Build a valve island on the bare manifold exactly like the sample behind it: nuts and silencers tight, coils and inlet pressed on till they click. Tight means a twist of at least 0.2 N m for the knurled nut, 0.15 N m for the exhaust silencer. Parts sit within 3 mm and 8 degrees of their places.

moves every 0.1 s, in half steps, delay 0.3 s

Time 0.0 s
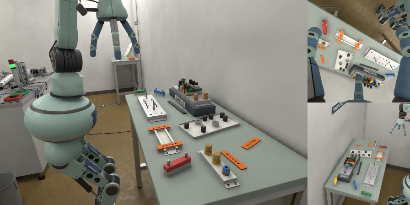C521 R469516395501600499476501597142t500418647i571541647m429541647e416439463

hold
B501498500
B502493500
B504487500
B506481500
B509475500
B510470500
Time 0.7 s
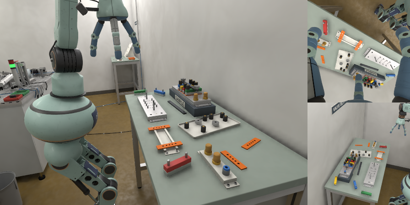C521 R470515393501600499476501597142t500418647i571541647m429541647e417439461

B511468500
B511467500
B511466500
B511467500
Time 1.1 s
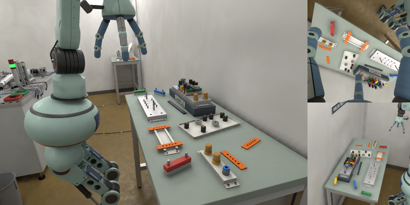C521 R477516381501600499476501597142t500418647i571541647m429541647e424439450

B510470500
B509473500
B507478500
B505484500
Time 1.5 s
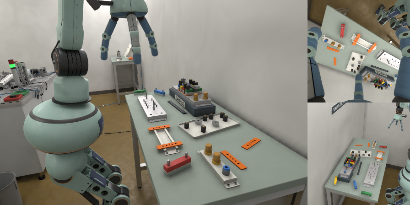C521 R486516368501600499476501597142t500418647i571541647m429541647e432439437

B503490500
hold
hold
B500500500
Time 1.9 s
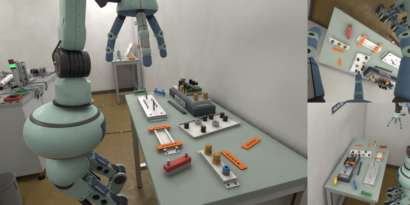C521 R490516361501600499476501597142t500418647i571541647m429541647e437439430

hold
hold
hold
hold
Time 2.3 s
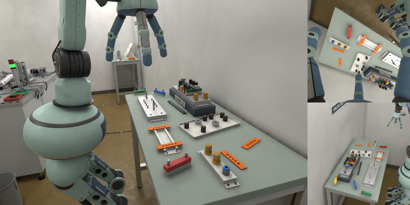C521 R490515362501600499476501597142t500418647i571541647m429541647e437439430

hold
hold
hold
hold
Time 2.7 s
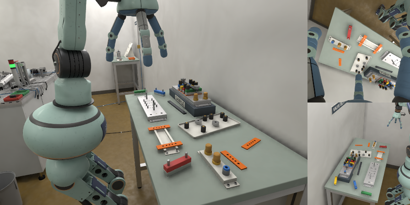C521 R490516361501600499476501597142t500418647i571541647m429541647e437439430

R502498501t500501500i499500500m501500500
R512486503500498500500t500512500i490494500m510494500
R528476510
R559480519500496500500t500511499i491495499m509495499
R590494528500492500500t500507499i491495499m509495499
R610512536500490500500t500506500i490495500m510495500
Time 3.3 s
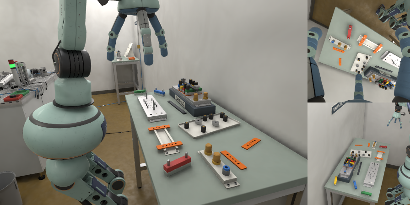C521 R492514362501600499475501597134t500425647i565537647m435537647e437439430

R616524537500490500500t500505500i490494500m510494500
R616536537501492498500t500506500i489494500m511494500
R616546537501492498500t500507500i490494500m510494500
R612554536501490498500t500508500i490494500m510494500
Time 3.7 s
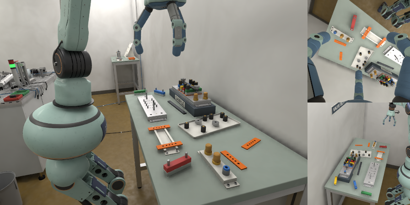C521 R512513369500600499470501595109t500435647i553531647m447531647e448443425

R609560535501490498500t500508500i490494496m510494496
R605568534502490499500t500509500i490494493m510494493
R601574533501492498500t500509500i489494488m511494488
R597582532501492498500t500510499i495497494m505497494
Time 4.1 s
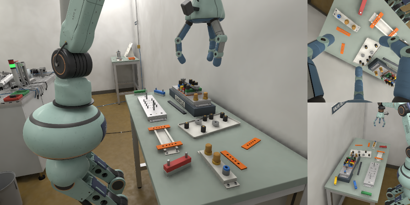C521 R536524377500600499463501593085t500444647i541524647m459524647e464452421

R593588531501490498500t500512493i496498494m504498494
R586596527501490498500t500512489i497498496m503498496
R578600524501490498500t500511489i499499499m501499499
R569606520501492498500t500512496i491495495m509495495
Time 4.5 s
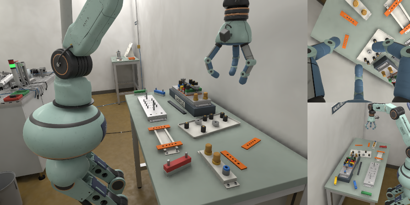C521 R558540385499600500457500590060t500455646i530518636m470518636e481468418

R562614518501492498500t500498502i499500499m501500499
R552620515501490498500t500499499
R540622512499490498500t500502497i498498499m502498499
R527618508499492496500t500501497i502501501m498501501
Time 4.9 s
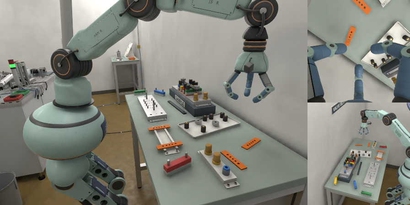C521 R574562390499600500451499587042t500470636i525514632m475514632e495489417

R518604503501492496500t500500498
R509580498501494498500i503502501m497502501
R502554499
R500526500
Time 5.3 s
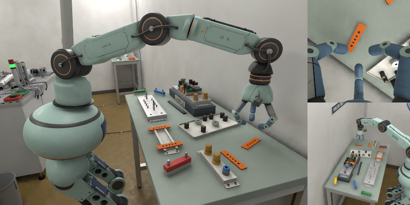C521 R582587393500600500445500583043t500470634i525514632m475514632e501507417

hold
hold
hold
R500502500500498500500
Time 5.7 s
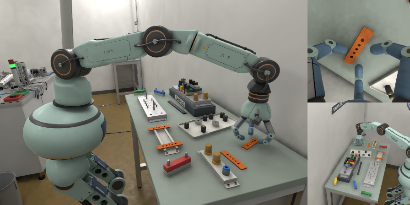C521 R583597393500600500443500582047t500468633i527516633m473516633e502511417

R500508500
R498512501
R498512501
R499510502500498500500
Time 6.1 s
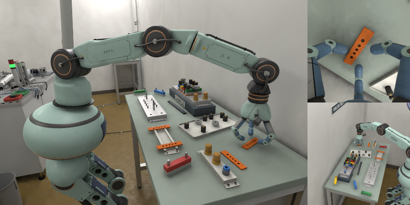C521 R583598393500600500443500582047t500468633i527516633m473516633e502511417

R500510500
R502510501500500500500
R500512500
R500512500
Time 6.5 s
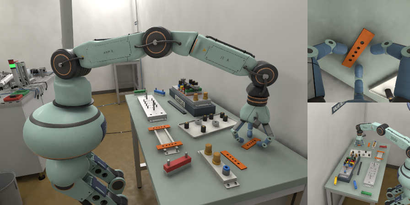C521 R582600393500600500442500581047t500468633i527516633m473516633e503512417

R500500500
hold
hold
hold
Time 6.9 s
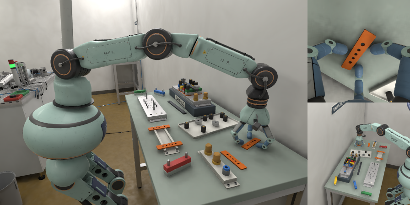C521 R582602393500600500442500582047t500469633i527516632m473516632e503513417

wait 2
Rt500503500i497498500m503498500
Rt500511500i490494500m510494500
Ri490494500m510494500
Rt500506500i496497500m504497500
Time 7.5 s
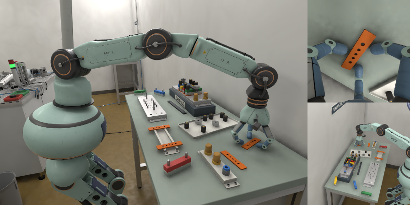C521 R582601393500600500442500582046t500469633i527516633m473516633e503513417

Rt500503500i496498500m504498500
Rt500500498i498498498m502498498
Rt500502498i495497497m505497497
hold
Rt500504499i496497498m504497498
Ri498497499m502497499
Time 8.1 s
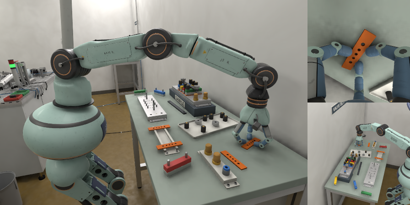C521 R582602393500600500442500582028t500477632i518511632m482511632e503513417

Rt500504498
R500500500
R500494500
R498486499500502500500
R490462507500522500500
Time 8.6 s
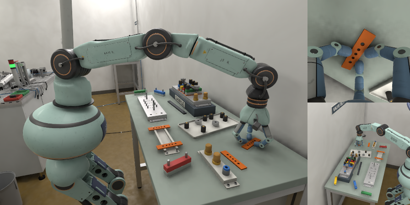C521 R582601393500600500442500582025t500477632i516511632m484511632e503513417

R478438519498546499500i499496499m501496499
R455424539498570499500i497497498m503497498
R435426560498584501500
R419432572498592501500
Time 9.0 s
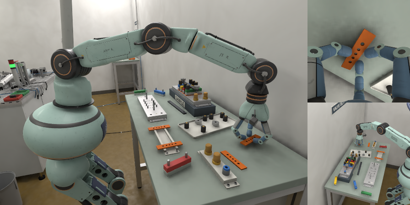C521 R580594395501600500457501590025t500477632i516511632m484511632e501503419

R412442577499594502500
R408450580499594502500
R408458582499594504500
R407464584499594504500
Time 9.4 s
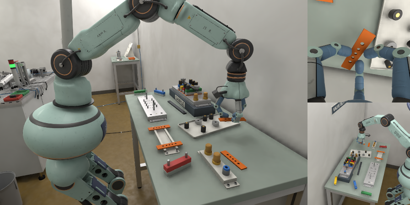C521 R564579409501600498523501597023t500477633i515510631m485510631e489475428

R405470583499594504500
R403476585501594504500
R402480586501596504500
R405486585501596504500
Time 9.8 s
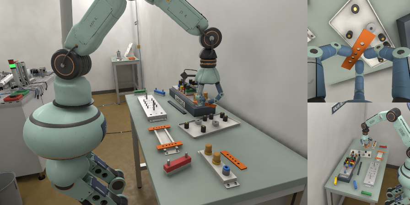C521 R544571427499600498581502559023t500477633i515510631m485510631e474457438

R405492585501594504500
R402500586501596504500
R403510585501594502500
R405524583501594502500
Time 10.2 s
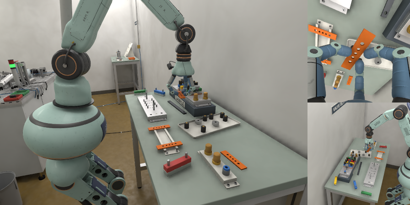C521 R522568446497600500600503490023t500477633i515510631m485510631e459447445

R408538580501596502500
R424558568501590502500
R444572551503580503500
R466568530504562501500
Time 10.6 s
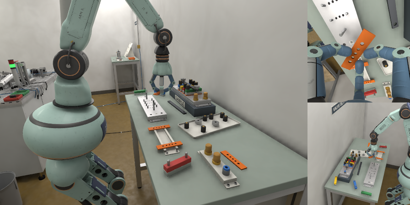C521 R501573464497600503569504427023t500477633i514510631m486510631e449443449

R486552513502542501500
R495532505502524501500
hold
hold
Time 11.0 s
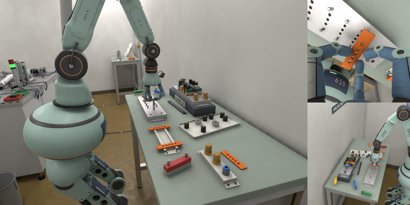C521 R493587471498600505528505404022t500477633i514510631m486510631e456447454

hold
R503506505
R504512507501500498500
R506516508
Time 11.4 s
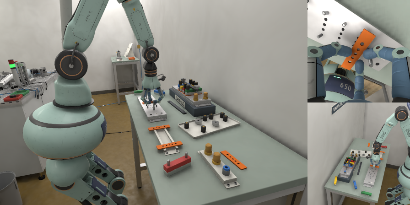C521 R493588471499600506524506403022t500477632i514510631m486510631e457447454

R504514507501500498500
R503508505
hold
hold
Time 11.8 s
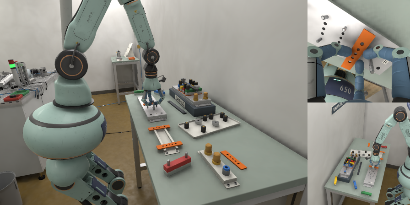C521 R494591473500600506524506403022t500477632i514510631m486510631e460449456

hold
R498502499502502501500
R498504499504502501500
R501506498
R501510498
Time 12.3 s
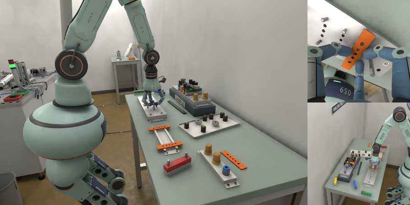C521 R494591473500600507523507403022t500477633i514510631m486510631e461449456

R500512500
R500498500
hold
hold
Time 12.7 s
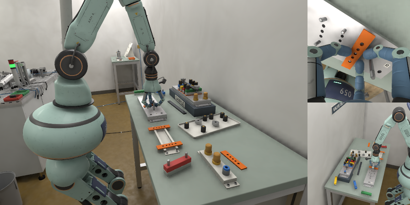C521 R494593473499600508523508403022t500477633i513510630m486510631e462451456

hold
hold
hold
hold
R498500501
